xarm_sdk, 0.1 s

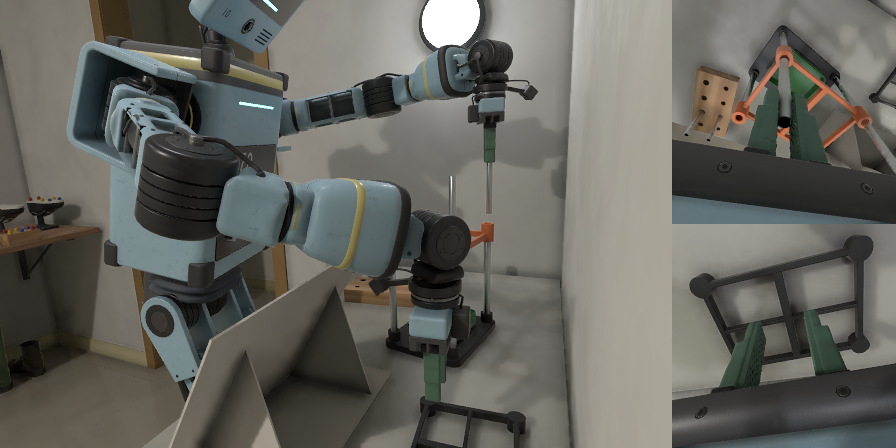R 500 -324 838, 0 0 -100, 14 99 0, 36. L 608 117 1124, 0 -1 -100, 1 -100 1, 11. Base. Camera 517 -867 1176, -26 95 -19, 97 25 -6
right.set_servo_cartesian([499.6, -324.2, 837.6, 179.9, -0.2, 172.0])
right.set_gripper_position(276)
left.set_servo_cartesian([607.6, 117.3, 1123.7, 179.2, -0.1, 0.5])
left.set_gripper_position(88)
base.move(0.0, 0.0, 0.0)

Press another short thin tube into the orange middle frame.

right.set_servo_cartesian([499.5, -324.1, 838.0, 179.9, -0.1, 172.0])
left.set_servo_cartesian([607.3, 117.9, 1123.7, 179.2, -0.2, 0.4])
left.set_gripper_position(0)
base.move(-0.1, 0.0, 0.0)
